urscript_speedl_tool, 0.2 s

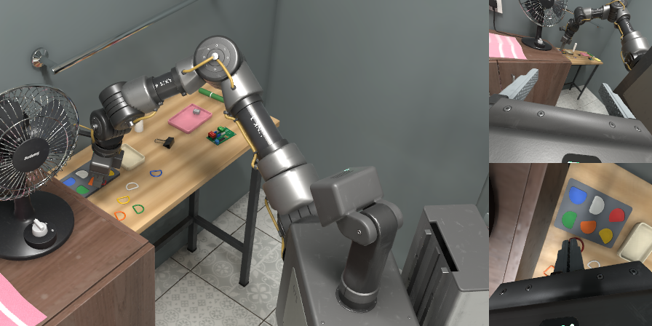R -269 1200 1294, -21 97 10, 5 -10 99, 2. L -51 1050 636, -23 10 97, 96 -11 24, 110. Camera 1252, 5 65 76, 100 -8 0

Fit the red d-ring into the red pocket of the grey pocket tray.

speedl(in_tool([-0.014, 0.082, -0.002, 0.29, -0.05, -1.15]), a=5) # right
rq_move(255) # right
speedl(in_tool([0.000, 0.000, 0.000, 0.00, 0.00, 0.00]), a=5) # left
rq_move(0) # left
